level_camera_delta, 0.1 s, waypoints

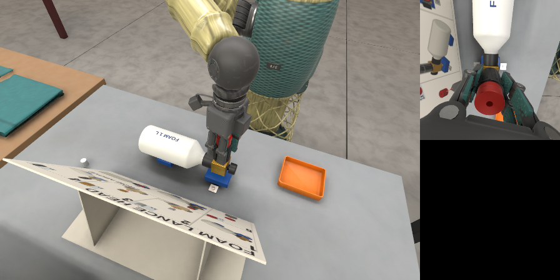R 47 433 342, 0 100 -1, 59 1 80, 40. Camera 563, 3 76 65, 100 -4 0

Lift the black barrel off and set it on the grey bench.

R500500500500500500461
